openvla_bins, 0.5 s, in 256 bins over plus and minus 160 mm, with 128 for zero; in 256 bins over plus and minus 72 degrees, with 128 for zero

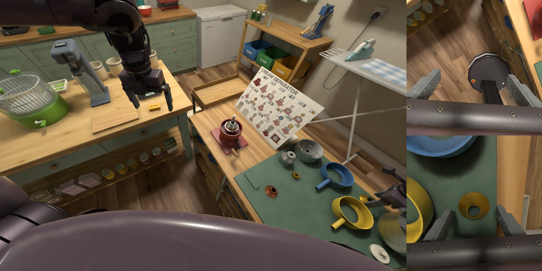R 751 282 595, 0 59 81, 89 -38 27, 72. L -172 -103 467, 0 59 81, 99 10 -7, 110. Base. Camera 692, 0 -59 -81

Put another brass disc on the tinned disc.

128 136 139 128 128 128 167 128 128 128 128 128 128 255 128 128 128
